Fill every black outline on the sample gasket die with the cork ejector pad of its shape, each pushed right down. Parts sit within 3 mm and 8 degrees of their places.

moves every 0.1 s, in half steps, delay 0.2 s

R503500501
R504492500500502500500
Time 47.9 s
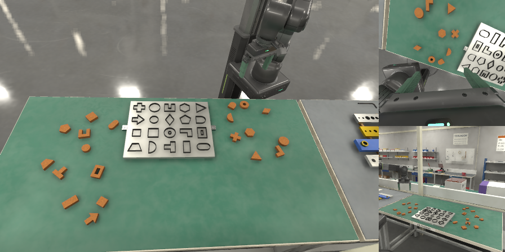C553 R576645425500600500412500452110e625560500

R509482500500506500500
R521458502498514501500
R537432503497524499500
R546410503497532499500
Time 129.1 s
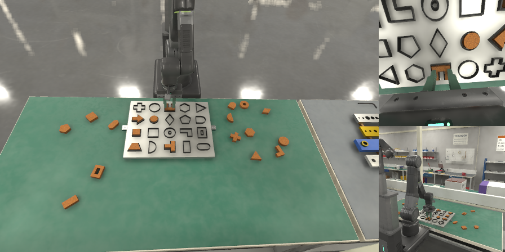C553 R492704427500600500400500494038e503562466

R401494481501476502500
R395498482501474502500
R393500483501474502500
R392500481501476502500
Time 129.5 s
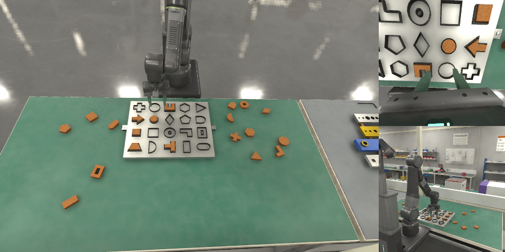C553 R478700425501600500401500483054e498562467

R394500480501474502500
R394500480501474502500
R392500481499474503500
R392500481499474503500
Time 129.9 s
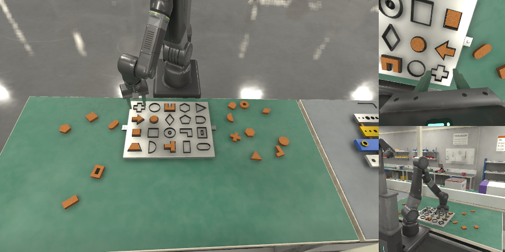C553 R453700420500600500407500463054e488564459

R395500482501474502500
R396500479500474500500
R397500481500476500500
R402500483499478503500
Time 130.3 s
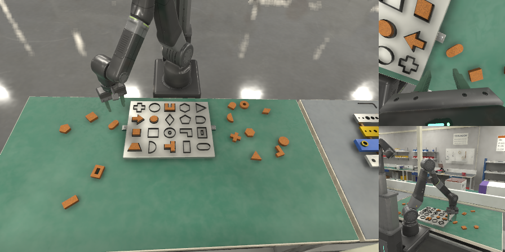C553 R433700417500600500415500448054e475569452

R417502487499480503500
R436504490499484503500
R459504492501490502500
R480502496500494500500
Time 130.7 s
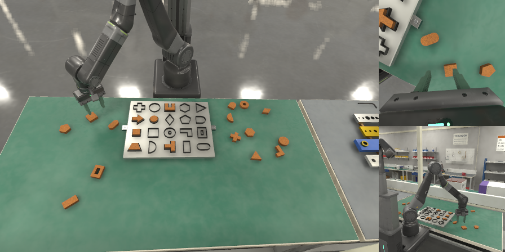C553 R409700413500600500427500432054e463574447

R494500501
hold
hold
hold
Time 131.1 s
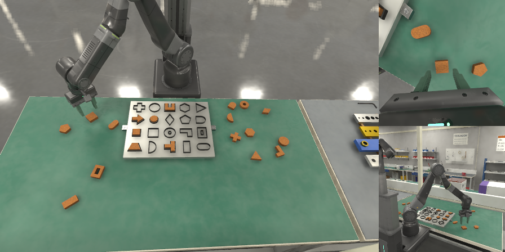C553 R403701411500600500430500428054e459577445

hold
hold
R503498501
hold
hold
R503500501
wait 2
R503504501
R501512502
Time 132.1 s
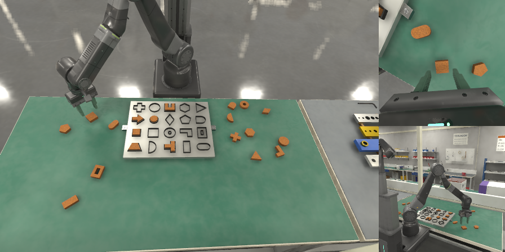C553 R403701411500600500430500428054e459577445

R501526502
R501536502
R501538502
R501534502
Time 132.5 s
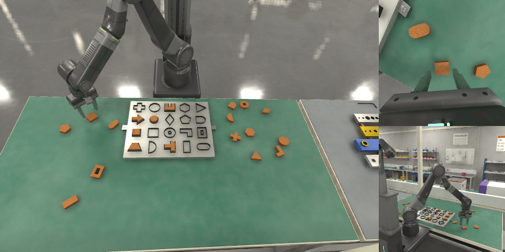C553 R403704412500600500430500428054e458578444

R503522501
R503512501
hold
hold
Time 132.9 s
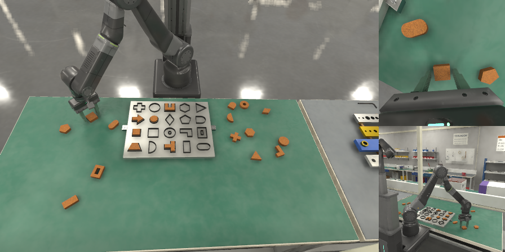C553 R403711412500600500430500428054e455581440

R500498500501500502460
R500498500501500502460
R503500501500500500460
R503500501500500500460
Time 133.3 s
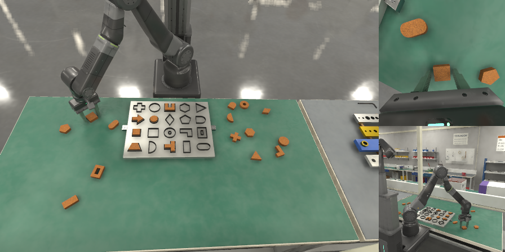C553 R403712412500600500430500428050e455581440

hold
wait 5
R503486501
R509472500500502500500
R528454494498508501500
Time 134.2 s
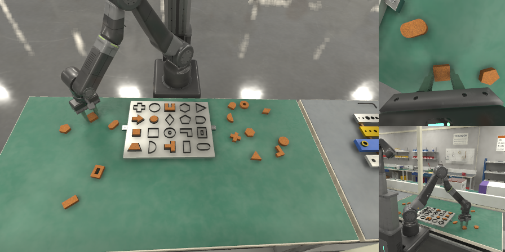C553 R403712411500600500430500428039e455581440

R553444487500516500500
R582452478500522500500
R599472472500528500500
R608488471499530498500
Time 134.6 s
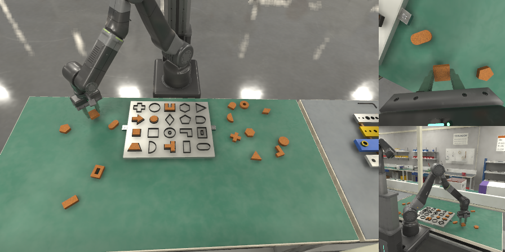C553 R409703410499600500426500433039e462576444

R609496470499532498500
R609498470499532498500
R609500470500532500500
R609500470500532500500
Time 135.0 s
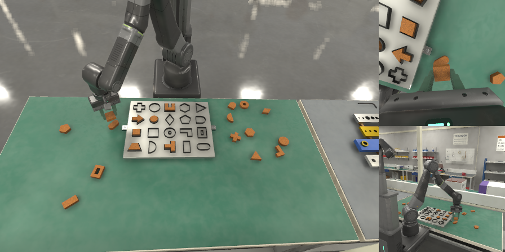C553 R431700404499600500413499451039e476571445

R609500470499532498500
R608500471499530498500
R604502472499530498500
R591508474499526498500
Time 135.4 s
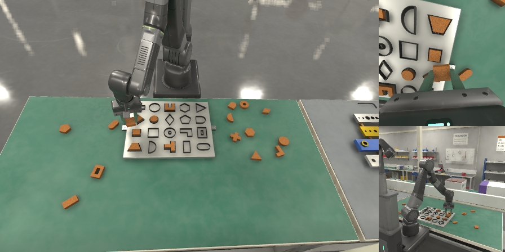C553 R451700398499600501405499470039e487569445

R572512480499522498500
R547512487499514498500
R525506493500508500500
R510502498
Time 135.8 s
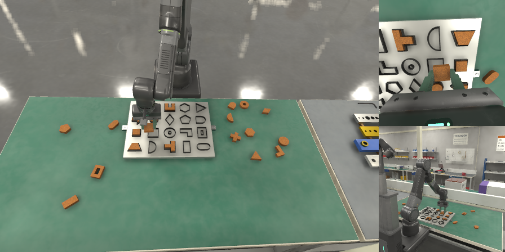C553 R472701392499600500401499490039e495569443

hold
hold
hold
hold
R498498501
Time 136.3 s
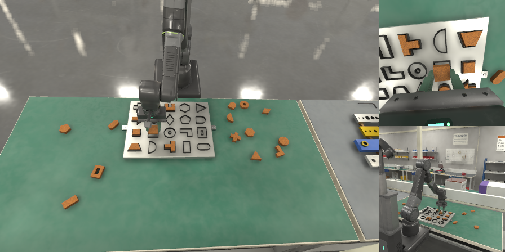C553 R477702390499600500400499495039e497569442

hold
hold
R499500503
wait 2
R500502500
R500504500
